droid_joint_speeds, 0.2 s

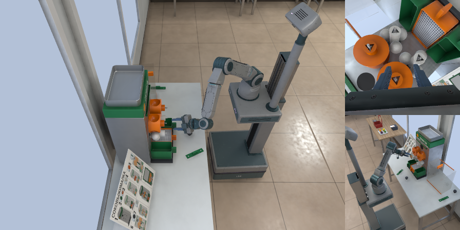R joints -27 49 27 96 82 -74 72, 617 308 298, 80 -38 -45, -16 59 -79, 50. Torso joints 598. Base. Camera 662 1308 1547, -2 -65 -76, -100 4 -1

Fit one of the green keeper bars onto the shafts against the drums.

[0.25, -0.02, 0.32, 0.11, 0.42, 0.28, -0.13, 0.54, 0.000, 0.000, 0.000, 0.00]
